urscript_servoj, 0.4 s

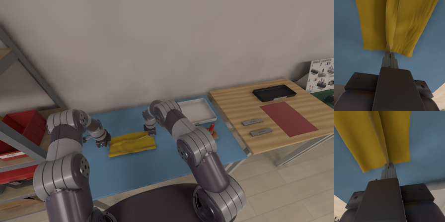R joints -17 57 25 61 -1 37 -70, 532 -43 34, 2 0 -100, 100 -4 2, 2. L joints 8 55 20 75 1 29 -101, 518 251 34, 1 0 -100, -100 4 -1, 3. Torso joints 772. Base. Camera 22 -18 827, 65 -16 -74, -24 -97 0
servoj([-0.3038, 0.9865, 0.4377, 1.0611, -0.0122, 0.6378, -1.2132]) # right
rq_move(250) # right
servoj([0.1359, 0.9534, 0.3506, 1.3121, 0.0100, 0.5136, -1.7557]) # left
rq_move(247) # left
set_torso([0.772])
set_base([0.000, 0.000, 0.0000])

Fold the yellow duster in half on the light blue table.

servoj([-0.2876, 1.0911, 0.3775, 0.9515, -0.0160, 0.6953, -1.2271]) # right
rq_move(245) # right
servoj([0.1265, 1.0354, 0.3111, 1.2141, 0.0064, 0.5621, -1.7435]) # left
rq_move(252) # left
set_base([0.000, 0.000, -0.0001])
